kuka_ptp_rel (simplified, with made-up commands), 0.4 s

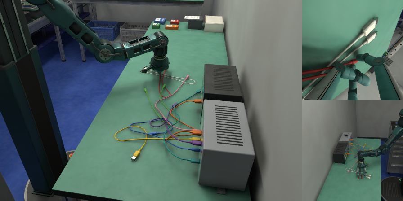R joints -28 32 69 6 -99 -70, 479 341 859, -11 71 -70, -11 69 72, 30, tips 0 30 106, 17 10 152, -17 10 153. Torso joints 690. Base. Camera 660 -893 1488, -15 82 -56, 98 18 -1

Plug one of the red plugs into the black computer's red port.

PTP_REL {A1 0.00, A2 0.03, A3 -0.06, A4 0.00, A5 0.03, A6 0.00}
GRIP(6.4)
SET_index({index_x -13.2, index_y -7.0, index_z -2.4})
SET_middle({middle_x 13.1, middle_y -7.6, middle_z -3.0})
